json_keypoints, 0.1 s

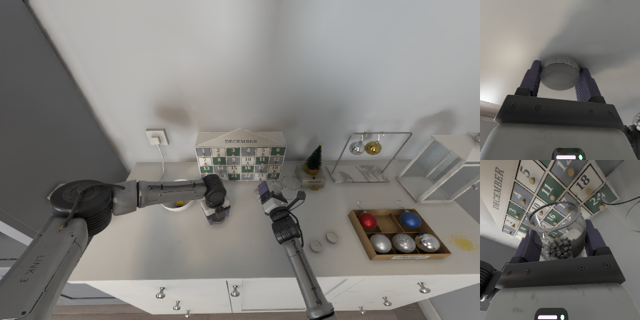R 704 36 948, 89 46 0, 35 -67 -65, 71. L 579 214 869, 0 0 -100, 73 -69 0, 60. Base. Camera 239 23 1523, 70 20 -68, 28 -96 0
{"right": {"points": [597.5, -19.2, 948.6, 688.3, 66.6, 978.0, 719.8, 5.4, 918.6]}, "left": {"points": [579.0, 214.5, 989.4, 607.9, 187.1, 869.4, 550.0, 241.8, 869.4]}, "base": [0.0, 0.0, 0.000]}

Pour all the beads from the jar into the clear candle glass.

{"right": {"points": [612.0, -12.8, 947.8, 707.3, 64.5, 979.5, 730.9, 18.5, 916.9]}, "left": {"points": [578.9, 214.4, 984.4, 613.6, 181.5, 864.4, 544.2, 247.3, 864.4]}}
